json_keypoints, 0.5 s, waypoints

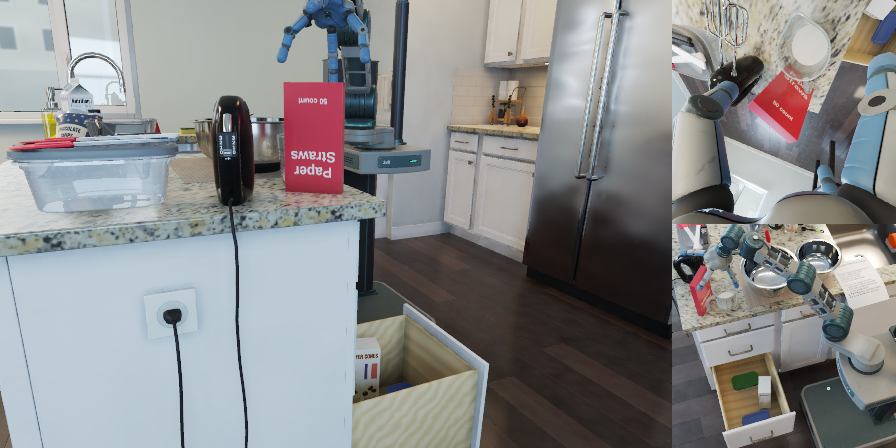R 625 -446 1044, 39 -28 -88, 57 82 0, 156, tips 0 -88 157, 124 0 138, 0 87 158, -124 0 138. Camera 1539 -826 957, -88 40 -27, 41 91 1
{"arm": {"points": [577.8, -412.7, 1149.0, 574.3, -518.2, 1044.1, 675.4, -374.2, 1043.5], "thumb": [0.0, -87.5, 157.3], "index": [123.7, 0.0, 137.9], "middle": [0.0, 87.3, 157.7], "ring": [-124.0, 0.0, 137.9]}}

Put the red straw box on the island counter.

{"arm": {"points": [559.0, -394.0, 1174.4, 555.1, -499.0, 1069.2, 655.9, -355.2, 1068.5], "thumb": [0.0, -87.5, 157.4], "index": [123.4, 0.0, 138.4], "ring": [-123.4, 0.0, 138.2]}}
